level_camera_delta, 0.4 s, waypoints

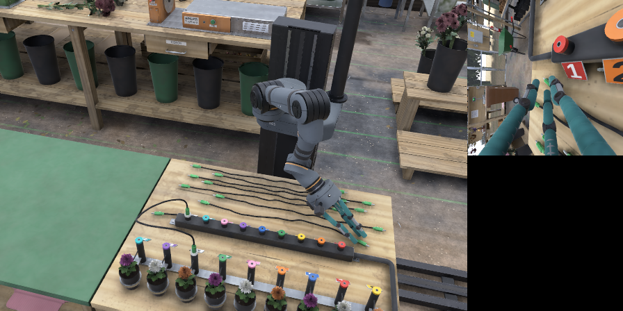R 421 1028 867, 67 57 -48, -74 42 -53, 26. Base. Camera 1861, 1 63 78, 100 -2 0

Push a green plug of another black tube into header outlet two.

R509514494500500500500 B500500500
